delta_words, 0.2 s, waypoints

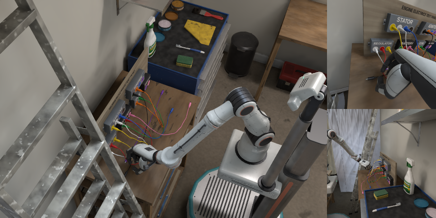R -72 1690 935, -40 91 -14, -51 -9 85, 6, tips 24 46 155, 26 86 157, 9 61 104, -14 57 93, -30 56 83. Base. Camera 1737, 4 79 61, 100 -5 0

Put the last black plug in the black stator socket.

R down 7 away 2 tipaway 0 open 5t500497500i499504500m500500501r500500500l500500501 B500500500
